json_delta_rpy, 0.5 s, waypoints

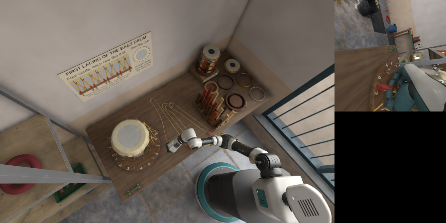R 579 -364 127, 43 -29 -85, 58 81 1, 3, tips 18 33 106, 18 57 109, 6 45 64, -10 43 56, -22 42 51. Base. Camera 648 -116 1405, -5 -38 -92, -100 6 3

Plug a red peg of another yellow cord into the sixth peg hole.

{"arm": {"position": {"x": 40.4, "y": 0.5, "z": 55.5}, "rotation": {"roll": -16.5, "pitch": -21.1, "yaw": 3.4}, "grip": 0.00, "thumb": {"thumb_x": 0.3, "thumb_y": 3.2, "thumb_z": -2.1}, "index": {"index_x": 1.2, "index_y": -7.3, "index_z": -3.8}, "middle": {"middle_x": 0.0, "middle_y": -0.7, "middle_z": -0.1}, "ring": {"ring_x": -0.2, "ring_y": -0.2, "ring_z": -0.3}, "little": {"little_x": 0.5, "little_y": -0.4, "little_z": 0.5}}}
